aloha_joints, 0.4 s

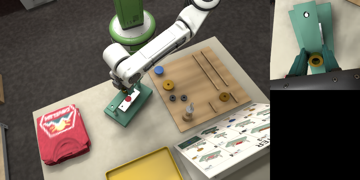R joints -26 68 99 94 -68 -83 -17, 733 -199 932, 0 0 -100, 80 60 0, 36. Torso joints 550. Base. Camera 1125 -199 1660, -46 4 -89, 28 95 -10
[-0.457, 1.195, 1.726, 1.637, -1.184, -1.450, -0.304, 0.38, 0.550, 0.000, 0.000, 0.000]

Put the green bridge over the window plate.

[-0.456, 1.179, 1.735, 1.622, -1.170, -1.437, -0.296, 0.27, 0.550, 0.000, 0.000, 0.000]
